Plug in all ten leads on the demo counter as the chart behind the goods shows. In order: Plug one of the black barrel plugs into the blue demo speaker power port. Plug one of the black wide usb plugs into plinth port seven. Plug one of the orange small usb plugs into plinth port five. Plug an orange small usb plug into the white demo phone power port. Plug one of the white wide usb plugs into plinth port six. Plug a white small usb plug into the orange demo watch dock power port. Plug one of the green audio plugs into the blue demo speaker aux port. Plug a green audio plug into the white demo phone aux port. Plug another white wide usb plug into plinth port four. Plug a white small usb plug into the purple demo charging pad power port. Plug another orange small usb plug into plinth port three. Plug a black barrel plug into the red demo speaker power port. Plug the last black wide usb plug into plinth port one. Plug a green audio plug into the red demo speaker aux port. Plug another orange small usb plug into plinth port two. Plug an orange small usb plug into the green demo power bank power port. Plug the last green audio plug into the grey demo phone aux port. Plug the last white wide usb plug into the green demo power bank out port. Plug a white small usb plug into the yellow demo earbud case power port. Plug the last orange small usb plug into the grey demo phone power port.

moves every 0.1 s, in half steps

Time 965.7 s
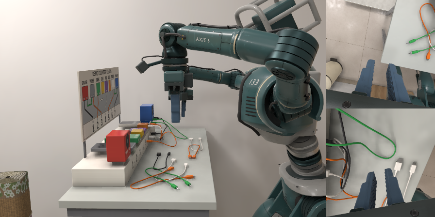C508 R520568659497600505595502531016e592527679 L507538470499600500509500600021e563498422

R554512484494560499500
R547520485495552497500
R531522489496534498500
R515520497498516499500
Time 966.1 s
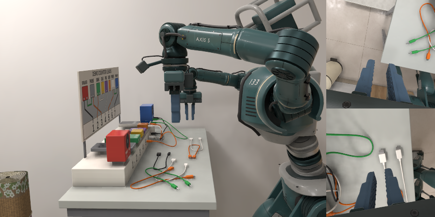C508 R530571655499600502600501494016e600530680 L507538470499600500509500600021e563498422

R505514498
hold
R500500500
hold
hold
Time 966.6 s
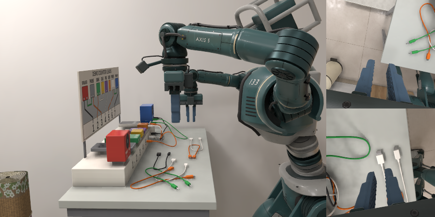C508 R531573655499600502600501492016e601530680 L507538470499600500509500600021e563498422

hold
R498514499504500500511
R498530499509500500500
R498546499516500500500
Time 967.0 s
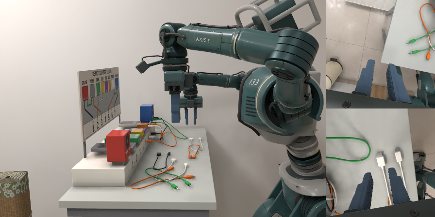C508 R531577655499600507600501492027e600530680 L507538470499600500509500600021e563498422

R498558499519500499500
R498560499517500498500
R498556499513500500500
R501548498
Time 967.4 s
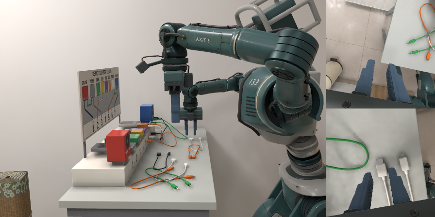C508 R530590655500598518600501492027e597531680 L507538470499600500509500600021e563498422

R502538501503500499500
R500524500
R498514499
R500506500
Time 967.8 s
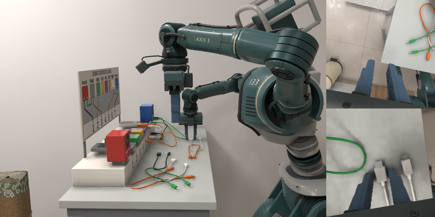C508 R530595655501598519600501492027e595531680 L507538470499600500509500600021e563498422

hold
hold
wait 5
R500500500500500500473
hold
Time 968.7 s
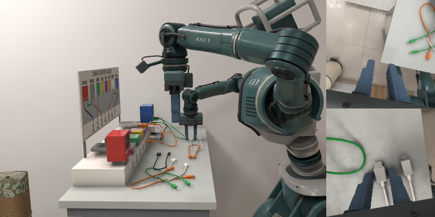C508 R531595655501598519600501492024e596531680 L507538470499600500509500600021e563498422

hold
hold
hold
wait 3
R500486500500494500500
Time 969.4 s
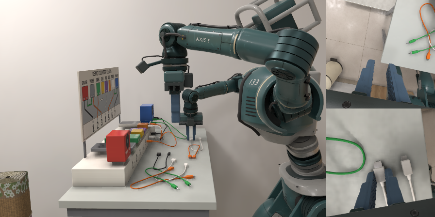C508 R531595655501598519600501492016e596531680 L507538470499600500509500600021e563498422

R500466500500488500500
R498438499500480500500
R494418494500470500500
R482412483500458500500
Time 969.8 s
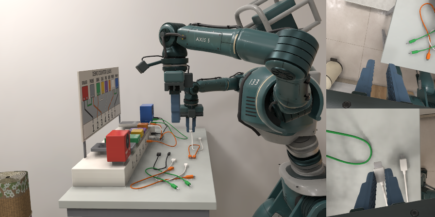C508 R530582655497598519600501507016e597530680 L507538470499600500509500600021e563498422

R469420469500450500500
R455448448500446500500
R446478432500442500500
R452496421500442500500
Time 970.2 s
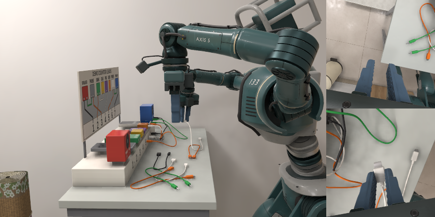C508 R521570644490598517588501547016e586528679 L507538470499600500509500600021e563498422

R463500416500442500500e436482484
R475500416500442500500
R478500415499442502500
R468502417498442499500
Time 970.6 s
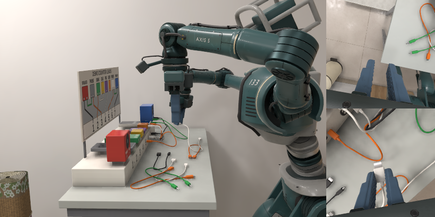C508 R514570626484598511560501580016e573524675 L507538470499600500509500600021e563498422

R449500422498444499500
R429502430498450499500
R418508442499456502500
R418528453499464502500
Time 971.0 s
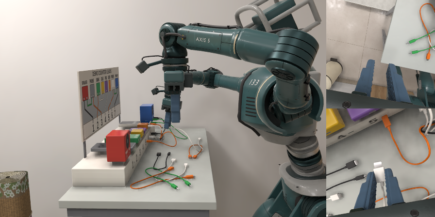C508 R499571611482598504525501597016e556524667 L507538470499600500509500600021e563498422

R428552465499472502500e449512463
R445566479499484502500
R465566493501492503500
R482552499
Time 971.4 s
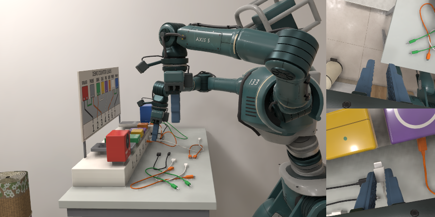C508 R487584605481598501510501600016e547528661 L507538470499600500509500600021e563498422

R492534502
R497516501
hold
hold
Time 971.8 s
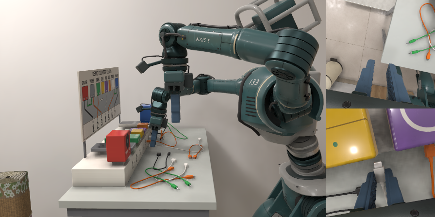C508 R486588605480598501510501600016e547530660 L507538470499600500509500600021e563498422

hold
hold
R499498502
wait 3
R497500501
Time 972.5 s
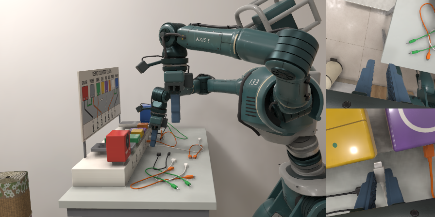C508 R486588606480598501510501599016e547530660 L507538470499600500509500600021e563498422

R495500502
R491502500
R491502500
R492500498500498500500
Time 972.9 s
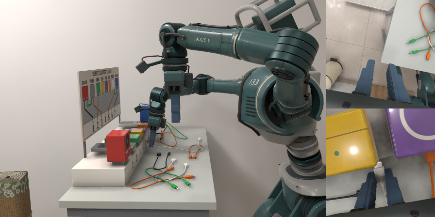C508 R484588606481598501510501600016e546530660 L507538470499600500509500600021e563498422

R493500501
R493500501
R490500501
R488500500
